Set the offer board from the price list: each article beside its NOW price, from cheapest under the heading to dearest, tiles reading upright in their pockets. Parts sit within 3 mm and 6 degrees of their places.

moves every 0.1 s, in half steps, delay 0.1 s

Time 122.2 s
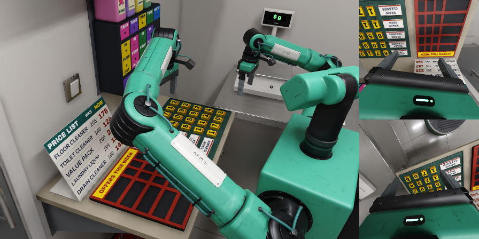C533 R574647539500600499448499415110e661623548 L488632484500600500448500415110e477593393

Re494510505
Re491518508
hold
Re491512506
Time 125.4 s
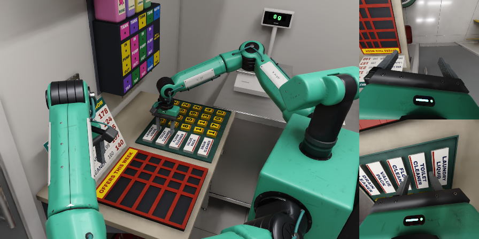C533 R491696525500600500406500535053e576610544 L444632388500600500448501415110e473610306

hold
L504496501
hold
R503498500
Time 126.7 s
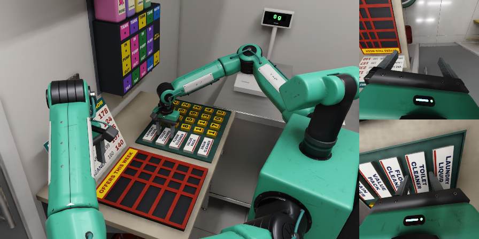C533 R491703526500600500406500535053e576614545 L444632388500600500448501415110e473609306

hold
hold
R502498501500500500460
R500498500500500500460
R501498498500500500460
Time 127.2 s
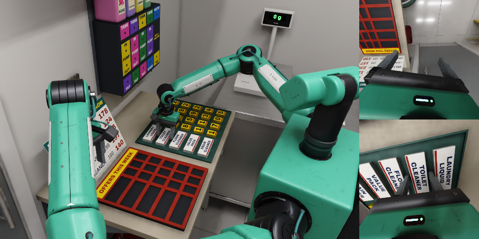C533 R491704526500600500406500535053e575615545 L444632388500600500448501415110e473609306

hold
hold
hold
R503498500502500501460
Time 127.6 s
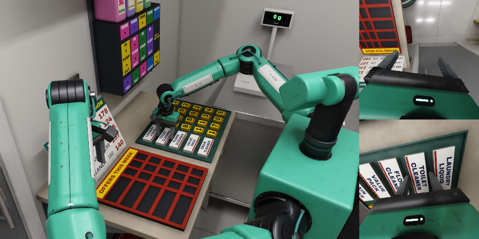C533 R491704526501600500406501535043e575615545 L444632388500600500448501415110e473609306

R503498500502500501490
R502496501500500500490
R502474501500500500490
R501452496e502480494
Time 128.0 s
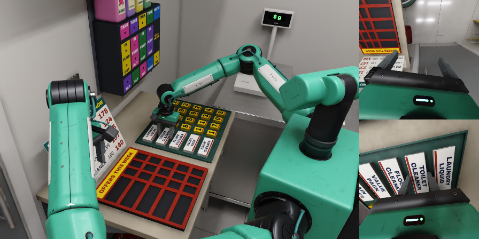C533 R491704526500600501406500535043e575615545 L444632388500600500448501415110e473609306

R490452467e486474482
R475466436e460482470
R465478414e444488461
R459484404e436492455
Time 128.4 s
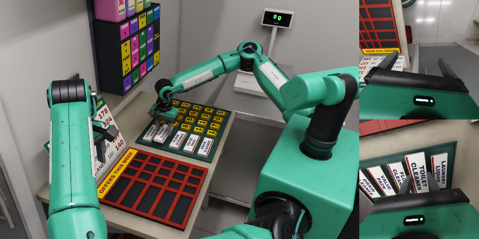C533 R488696520500600501406500534043e573610541 L444632388500600500448500415110e473609306

R458488399e434494451
R458490399e435496446
R458492399e435502444
R457494400e437504440
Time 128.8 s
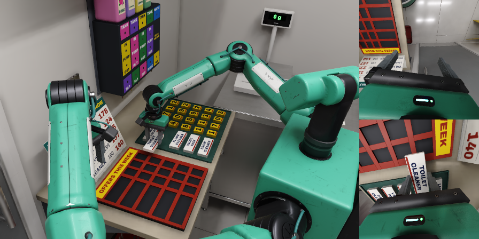C533 R478693499500600501406500535043e560607531 L444632388500600500448500415110e473609306

R458496399499498502500e438504436
R458496399e439506432
R459498402e440512430
R459500402e441518426
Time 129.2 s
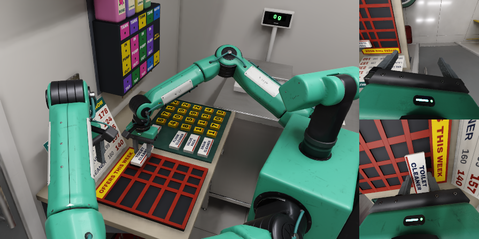C533 R468693479500600501406500534043e547608518 L444632388500600500448501415110e473609306

R460502400e443522422
R460504400e447524420
R462506407e452526421
R465510416e458528423
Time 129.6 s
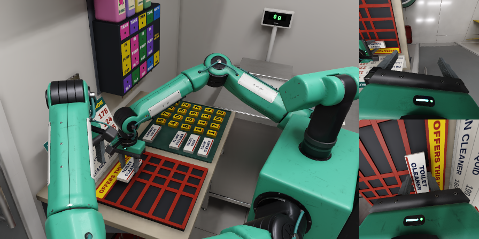C533 R458693458500600501406500534043e535611503 L444632388500600500448501415110e472609306

R474510438
R484508458
R494504481
hold
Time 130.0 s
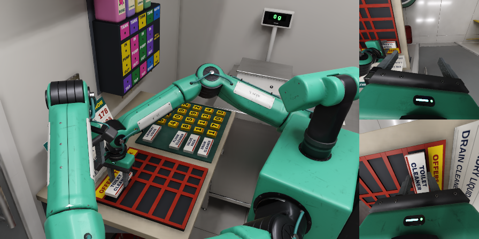C533 R452696444500600501406500534043e529615490 L444632388500600500448501415110e472609306

R502498501
hold
R502500501
R502508507
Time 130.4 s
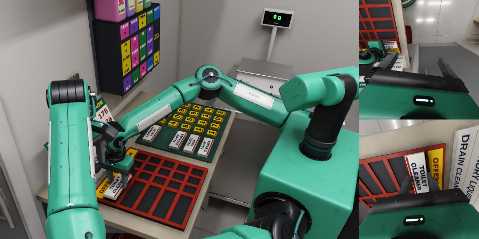C533 R451696443500600501406500534043e528616489 L444632388500600500448500415110e472609306

R502518511
R501518508
R502516504
R502514501
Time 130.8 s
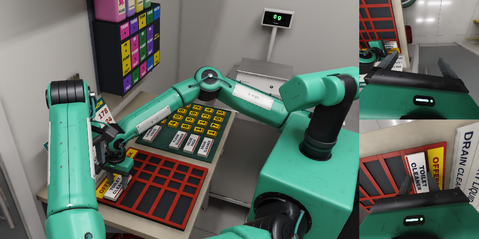C533 R451699444500600501406500534043e528617490 L444632388500600500448501415110e472609306

R503514500
hold
R504500501
hold
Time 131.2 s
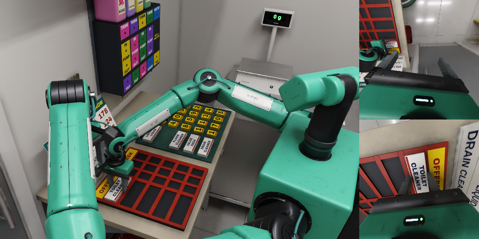C533 R451702444500600501406500534043e527619490 L444632388500600500448501415110e472609306

hold
R502500501498500499510
R502500501498500499506
hold
hold
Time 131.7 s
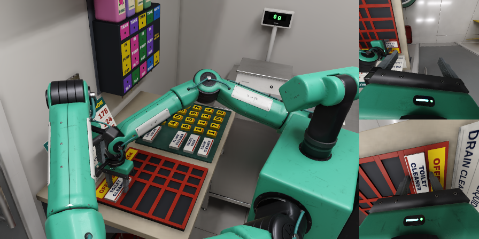C533 R451702444501600500406501534049e527620490 L444632388500600500448501415110e472609306

R504492501
R504474501
R505456506502500501504
R512460534
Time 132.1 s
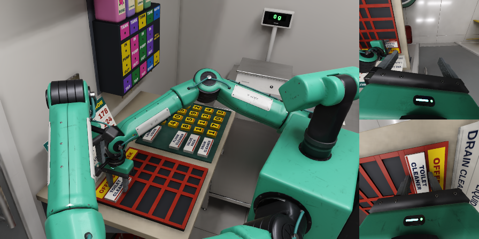C533 R451700444501600500406501534049e528619490 L444632388500600500448501415110e472609306

R522478567
R528488593e532484567
R532492604e539484572
R534492605e540492573
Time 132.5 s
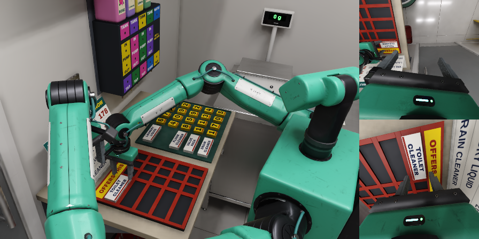C533 R455695456500600501406500534053e533614500 L444632388500600500448501415110e472609306

R534492605e543494570
R532494604500498500500
R532496604
R534498605
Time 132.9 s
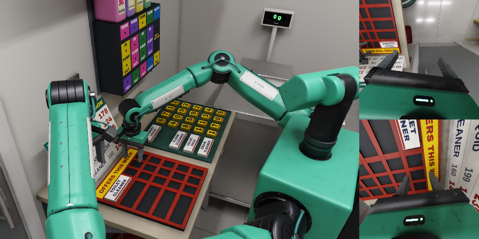C533 R462694478500600500406500533053e543611515 L444632388500600500448501415110e473609306

R532496607
R534496605e544504551
R534498605e545504546
R534498605e545506544
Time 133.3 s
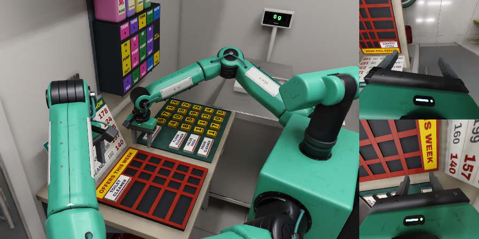C533 R468694500500600500406500533053e553611527 L444632388500600500448501415110e473609306

R534498605
R532498607500498500500
R534500605
R532502604
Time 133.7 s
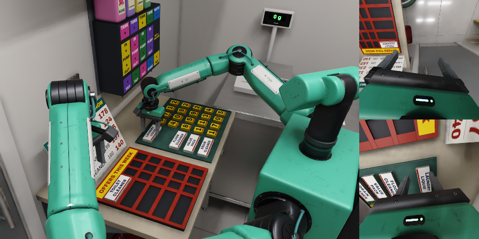C533 R475694522500600500405500532053e564613537 L444632388500600500448501415110e473609306

R532502604e532514527
R532502604e528516523
R534500605e529516522
R534504605
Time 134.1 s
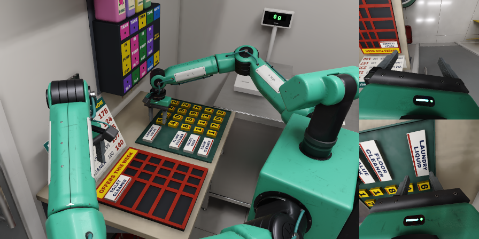C533 R482694543500600500405500532053e573615543 L444632388500600500448501415110e473609306

R532504607
R532506604
R532506601502498501500
R530506597
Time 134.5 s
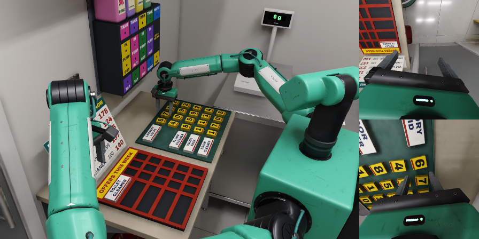C533 R489695565500600500405500532053e579620548 L444632388500600500448500415110e473610306

R527506588
R522506567501500498500e488516499
R516506545
R507502520
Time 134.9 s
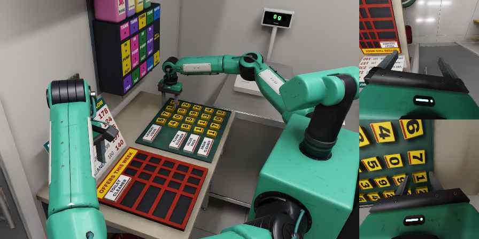C533 R495697584500600500405500531053e580624550 L444632388500600500448500415110e473609306

R504500505
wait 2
L503498500
hold
R504498498
R504496498
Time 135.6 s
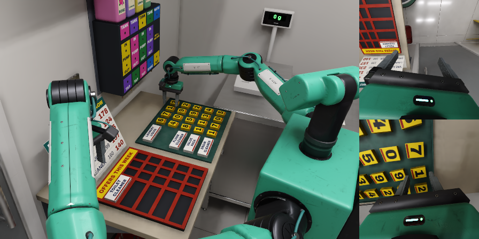C533 R496698586500600500405500531053e580625549 L444632388500600500448500415110e473609306

hold
hold
hold
R504516498
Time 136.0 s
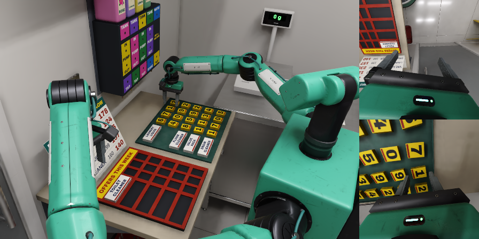C533 R496698586500600500405500531053e580625550 L444632388500600500448500415110e473609306

R504534498
R503534500
R500520500
R501508498
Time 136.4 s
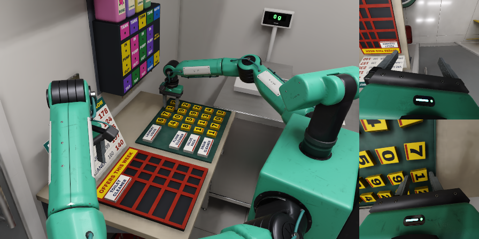C533 R496703586500600500405500531053e580627550 L444632388500600500448500415110e473609306

R502502497
hold
hold
R503498500500498500460
R503498500500498500460
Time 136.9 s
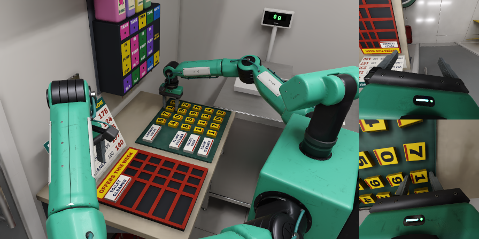C533 R496704586500600500405500531053e579628550 L444632388500600500448500415110e473609306

R503498500500500500460
R501498498500502500490
R501484498500500500490
R502460497500500500490
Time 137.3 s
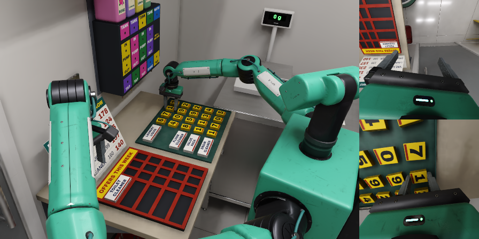C533 R496704586500600500405500531043e579628550 L444632388500600500448500415110e473609306

R497450480
R490462450
R480476420
R475482404e487474488
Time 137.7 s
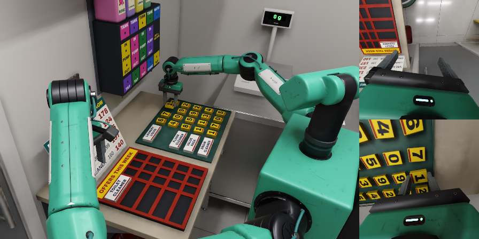C533 R495697582500600500405500531043e580624550 L444632388500600500448500415110e473609306

R474486395e482474484
R472490394499502502500e476478482
R472492394
R474492395
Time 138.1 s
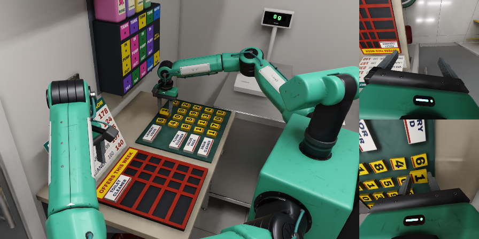C533 R488694561500600501405500531043e578618547 L444632388500600500448500415110e473609306

R475494394
R472496394
R472496394500502500500e454488468
R472498394e452486464
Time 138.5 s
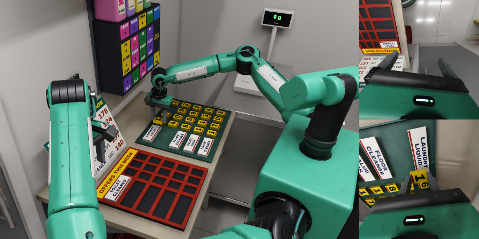C533 R482693539500600500405500532043e572615543 L444632388500600500448500415110e473609306

R474498395e450490463
R474498395e450494460
R474500395e448496456
R474500395
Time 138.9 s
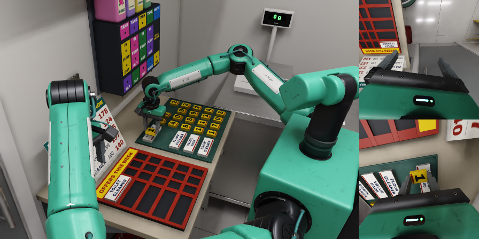C533 R475693517500600501405500533043e562612535 L444632388500600500448500415110e473609306

R474502395498502499500
R474504395
R474504395
R475504396e447504440
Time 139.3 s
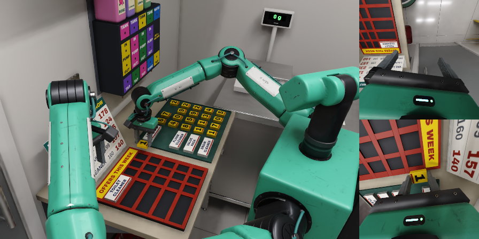C533 R468694495501600500406501533043e552611525 L444632388500600500448501415110e473609306

R476508399e450504437
R475510406499502502500
R480510423
R486508445
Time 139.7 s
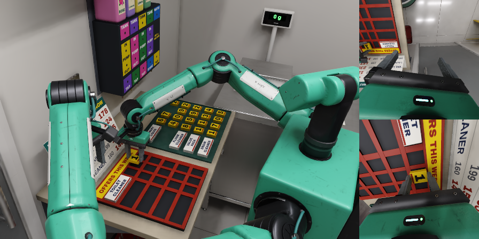C533 R462696474501600500406501534043e541612513 L444632388500600500448501415110e473609306

R494504468
hold
hold
hold
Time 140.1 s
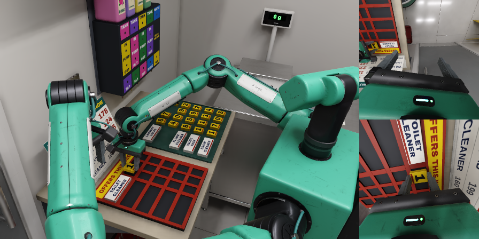C533 R459697466500600500406500534043e537613508 L444632388500600500448501415110e472609306

hold
hold
R503498502
hold
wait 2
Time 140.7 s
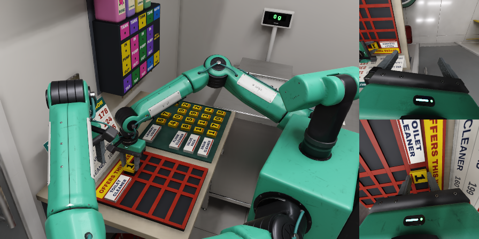C533 R459697467500600500406500534043e538613508 L444632388500600500448501415110e472609306

R504512501
R504522501
R503524500
R502518501
hold
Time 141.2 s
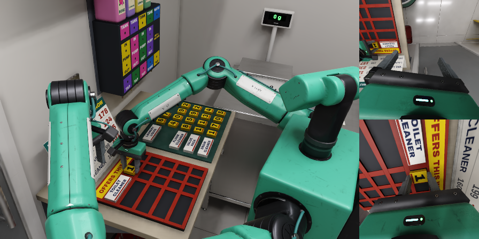C533 R460701467500600500406500534043e537615508 L444632388500600500448501415110e472609306

hold
hold
hold
R503500500500500500510
R503500500500500500506
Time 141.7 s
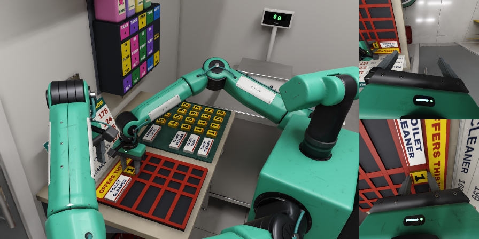C533 R459702467500600500406500534043e537616508 L444632388500600500448501415110e472609306

hold
hold
R504484501
R504462501
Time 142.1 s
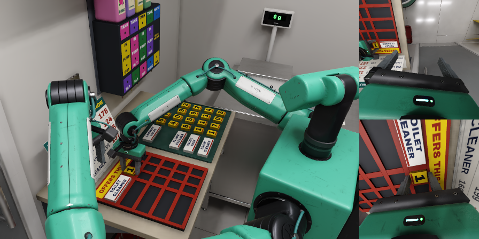C533 R459702467501600500406500534049e537616508 L444632388500600500448501415110e472609306

R508456519502500501504
R518468553
R526484585500498500500e536490549
R530490603e544494558
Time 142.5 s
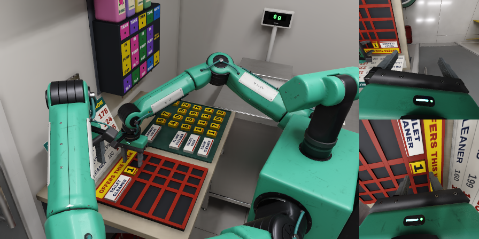C533 R462695473500600501406500534053e540612512 L444632387500600501448501415110e473609306

R532492607e547498560
R534492608e548502559
R534494608e549502554
R534496608500498500500
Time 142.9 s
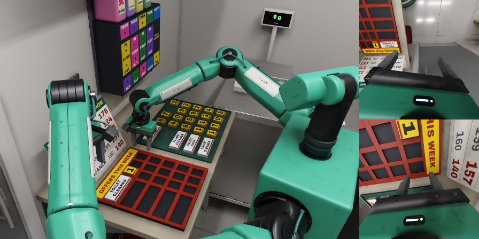C533 R469694496500600500406500533053e551610524 L444632388500600500448501415110e473609306

R532496607
R534496608
R533498610
R534498608
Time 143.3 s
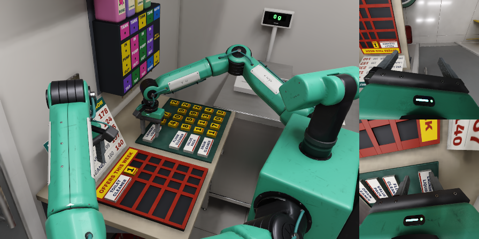C533 R476694518500600500405500532053e562612535 L444632388500600500448501415110e473609306

R534500608500498500500e539512532
R534498608
R532498607
R534500608
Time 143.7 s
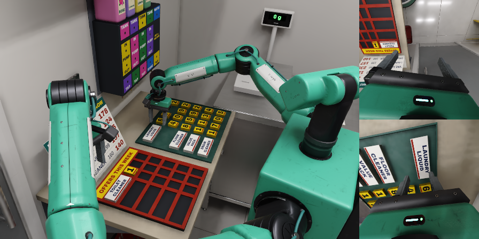C533 R483694540500600500405500531053e572614543 L444632388500600500448501415110e473609306

R532502607
R534502608503498500500e521518516
R534502608e516518512
R532502607e510522510
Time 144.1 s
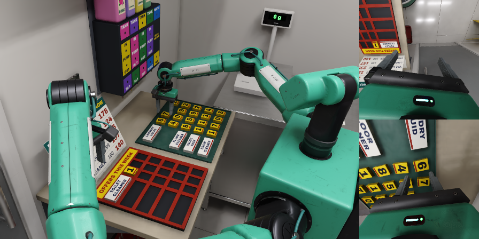C533 R490695563500600500405500531053e579618547 L444632388500600500448500415110e473609306

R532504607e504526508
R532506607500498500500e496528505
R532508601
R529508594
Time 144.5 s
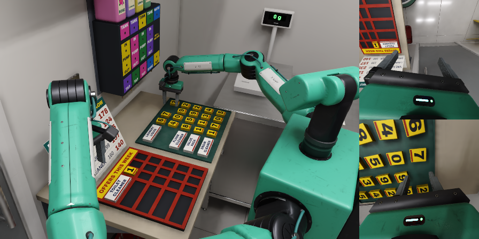C533 R497696585500600500405500530053e581623550 L444632388500600500448500415110e473609306

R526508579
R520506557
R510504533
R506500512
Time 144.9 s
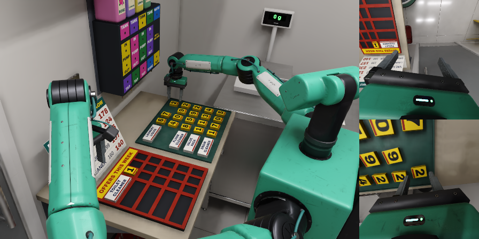C533 R501698601500600500405500530053e579628550 L444632388500600500448500415110e473609306

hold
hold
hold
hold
